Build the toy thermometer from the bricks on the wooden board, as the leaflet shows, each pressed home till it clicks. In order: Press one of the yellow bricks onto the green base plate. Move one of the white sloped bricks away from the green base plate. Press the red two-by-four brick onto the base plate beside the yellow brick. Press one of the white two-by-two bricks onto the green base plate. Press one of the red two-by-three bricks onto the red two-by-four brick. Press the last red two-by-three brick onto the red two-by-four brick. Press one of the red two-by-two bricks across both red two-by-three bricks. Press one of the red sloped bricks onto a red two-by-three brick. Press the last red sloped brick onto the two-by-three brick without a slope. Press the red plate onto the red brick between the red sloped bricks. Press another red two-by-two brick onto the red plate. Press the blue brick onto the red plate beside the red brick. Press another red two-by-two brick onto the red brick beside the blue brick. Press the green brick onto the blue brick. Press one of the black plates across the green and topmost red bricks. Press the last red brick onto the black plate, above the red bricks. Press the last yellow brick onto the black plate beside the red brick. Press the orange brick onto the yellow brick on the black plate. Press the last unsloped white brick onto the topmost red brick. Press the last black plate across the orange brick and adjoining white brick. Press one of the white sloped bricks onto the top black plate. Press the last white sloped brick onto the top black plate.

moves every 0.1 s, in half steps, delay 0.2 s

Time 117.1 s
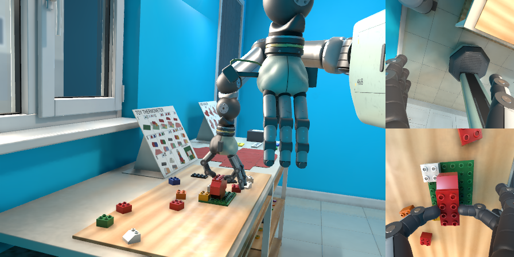C507 R526575529495600502595506468025t500477628i523578645m500520629r477578645e564466581 L535523391500600500504500600126t500576645i523426647m500426647r477426647e577437332

hold
R502512501t500515493m500475487
R504504501t500505498m500490497
R502504501t500499500m500499501
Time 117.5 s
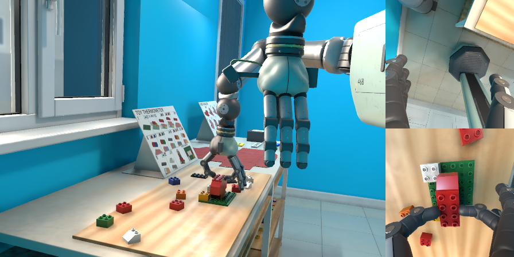C507 R526575529495600502595506468026t500477627i523578645m500520628r477577645e564466581 L535523391500600500504500600126t500576645i523426647m500426647r477426647e576437332

R502504501m500501500
Rt500499500
Rt500498500m500501500
Rt500496500m500503500
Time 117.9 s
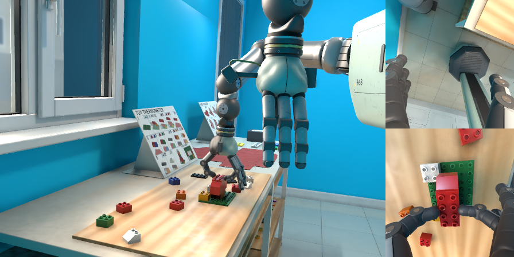C507 R526575529495600502595505468026t500476627i523578645m500520629r477577645e564466581 L535523391500600500504500600126t500576645i523426647m500426647r477426647e577437332

R502498501t500492501i500508496m500507501r500509496
R502490501t500490502i500516491m500510501r500516491
R503482499t500495501i500517490m500507501r500516491e497484495
R503476499i500516490r500513491e501482498
